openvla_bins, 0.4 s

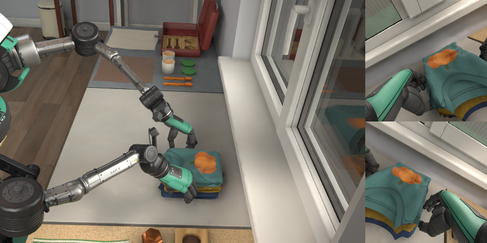R -11 214 1116, -6 68 73, 100 7 1, 32, tips 15 24 125, 20 70 125, 4 71 125, -13 71 122, -27 73 109. L -5 104 1271, -3 91 41, -100 0 -9, 32, tips 14 -23 125, 20 -70 125, 4 -70 125, -13 -71 122, -28 -73 109. Base. Camera 870, 6 -81 -58

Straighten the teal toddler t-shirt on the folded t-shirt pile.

128 126 130 128 128 128 84 128 128 128 128 129 128 128 128 128 128 128 128 128 128 128 128 130 124 128 128 128 85 128 128 128 128 127 128 128 128 128 128 128 128 128 128 128 128 128 128
